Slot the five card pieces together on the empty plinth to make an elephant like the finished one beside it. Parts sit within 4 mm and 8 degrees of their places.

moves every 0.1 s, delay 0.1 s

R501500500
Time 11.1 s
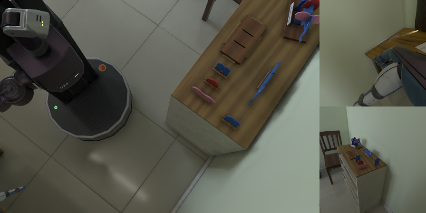C578 R398730220585553501500503400081t513490603i518589604m503590605r489590602l476588586e310737275

B500503502
B501510506
B502521512
B502531518
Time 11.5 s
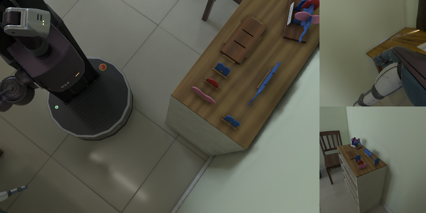C578 R400730221585553502501503400081t513490603i518589604m503590605r489590602l476588586e311737275

R504499502 B503541524
B503550529
B503558534
B503564538
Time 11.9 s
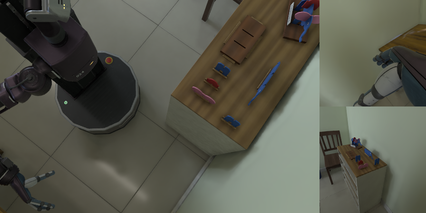C578 R424730234584553508508503400081t513490603i518589604m503590605r489590602l476588586e329737280

B504568540
B504570540
B504572542
B503572542
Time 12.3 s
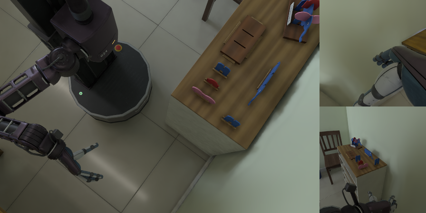C578 R458730257583553518519504402081t513490603i518589604m503590605r489590602l476588586e357737292

B503568540
B504564537
B504559535
B503553531
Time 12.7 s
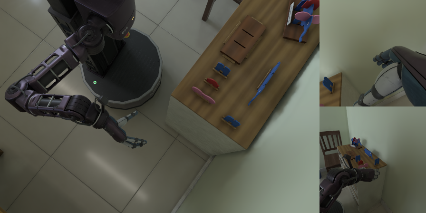C578 R490730284580553527530503405081t513490603i518589604m503590605r489590602l476588586e386737308

B503544526
B502534520
B502524515
B501514509
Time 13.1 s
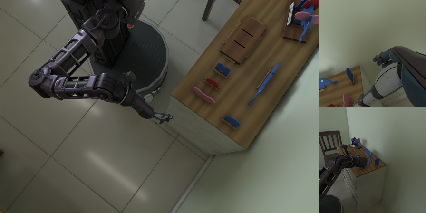C578 R508730303578553533537503407081t513490603i518589604m503590605r489590602l476588586e404737320

hold
hold
hold
hold
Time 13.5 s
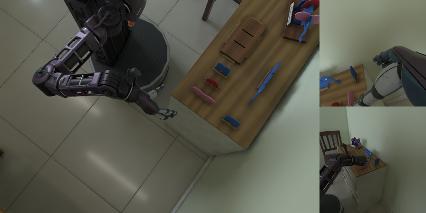C578 R509730305578553534538503408081t513490603i518589604m503590605r489590602l476588586e407737322

hold
hold
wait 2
R501497501
R501492501e500492500
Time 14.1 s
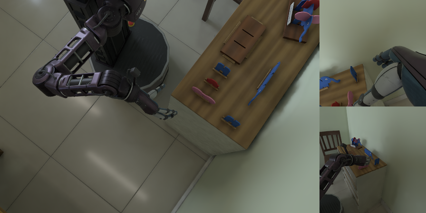C578 R510730305578553534538503408081t513490603i518589604m503590605r489590602l476588586e407737322

R501486501e499485501
R501480501e499480501
R501475501e502481498
R501472501e502479498
